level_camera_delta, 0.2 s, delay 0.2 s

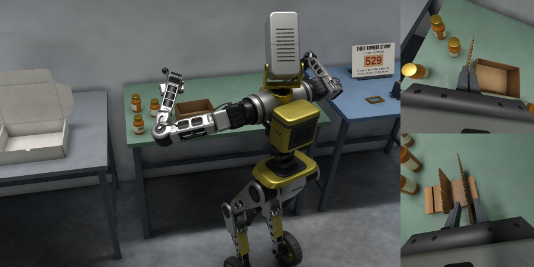R 498 1097 1961, -62 77 -12, -19 0 98, 30. L -149 988 1647, -19 77 61, 96 0 29, 2. Base. Camera 1174, 0 60 80, 100 -1 0

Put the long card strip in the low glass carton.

R499512500500500500500 L500500500500500500498 B500500500
